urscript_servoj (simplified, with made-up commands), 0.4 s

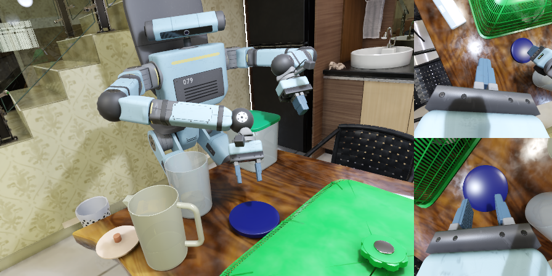R joints 90 34 -102 84 -125 77 93, 760 -271 121, 47 -32 -82, -57 -82 0, 45. L joints 88 16 -84 83 -126 66 53, 747 -16 255, 65 -24 -72, -34 -94 0, 0. Torso joints 217. Camera 1262 -700 539, -79 48 -39, 57 81 -13
right: servoj([1.5645, 0.5875, -1.7771, 1.4580, -2.1738, 1.3422, 1.6185])
right: rq_move(132)
left: servoj([1.5416, 0.2850, -1.4644, 1.4551, -2.1984, 1.1512, 0.9191])
left: rq_move(255)
set_torso([0.217])

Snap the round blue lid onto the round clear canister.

right: servoj([1.4945, 0.4922, -1.7973, 1.2363, -2.1709, 1.3277, 1.7033])
left: servoj([1.5337, 0.2310, -1.4521, 1.3135, -2.1486, 1.0587, 0.7664])
left: rq_move(254)
set_torso([0.215])
